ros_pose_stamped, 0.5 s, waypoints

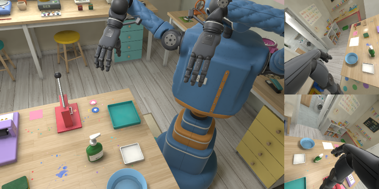R 404 -416 438, 0 0 -100, 100 0 0, 96, tips 17 -13 122, 29 106 123, 6 107 125, -18 107 121. L 427 -72 519, 0 0 -100, -100 0 0, 96, tips 17 13 122, 29 -106 123, 6 -107 125, -18 -107 121. Camera 1054 -19 938, -69 -26 -67, -41 91 6
right_pose: {position: {x: 0.4043, y: -0.4159, z: 0.4385}, orientation: {x: -0.707, y: -0.707, z: 0.000, w: 0.002}}
right_gripper: {position: 0.0960}
right_thumb: {thumb_x: 0.0168, thumb_y: -0.0127, thumb_z: 0.1219}
right_index: {index_x: 0.0291, index_y: 0.1060, index_z: 0.1235}
right_middle: {middle_x: 0.0056, middle_y: 0.1070, middle_z: 0.1246}
right_ring: {ring_x: -0.0180, ring_y: 0.1068, ring_z: 0.1211}
left_pose: {position: {x: 0.4267, y: -0.0716, z: 0.5192}, orientation: {x: -0.708, y: 0.707, z: 0.001, w: 0.000}}
left_gripper: {position: 0.0960}
left_thumb: {thumb_x: 0.0169, thumb_y: 0.0126, thumb_z: 0.1220}
left_index: {index_x: 0.0291, index_y: -0.1060, index_z: 0.1235}
left_middle: {middle_x: 0.0056, middle_y: -0.1069, middle_z: 0.1246}
left_ring: {ring_x: -0.0180, ring_y: -0.1070, ring_z: 0.1210}

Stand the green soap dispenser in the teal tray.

right_pose: {position: {x: 0.4219, y: -0.4316, z: 0.3863}, orientation: {x: -0.751, y: -0.659, z: -0.041, w: -0.012}}
right_gripper: {position: 0.0764}
right_thumb: {thumb_x: 0.0169, thumb_y: 0.0007, thumb_z: 0.1237}
right_index: {index_x: 0.0277, index_y: 0.0908, index_z: 0.1245}
right_middle: {middle_x: 0.0056, middle_y: 0.0922, middle_z: 0.1246}
right_ring: {ring_x: -0.0167, ring_y: 0.0926, ring_z: 0.1212}
left_pose: {position: {x: 0.4260, y: -0.0718, z: 0.5202}, orientation: {x: -0.707, y: 0.707, z: 0.000, w: 0.000}}
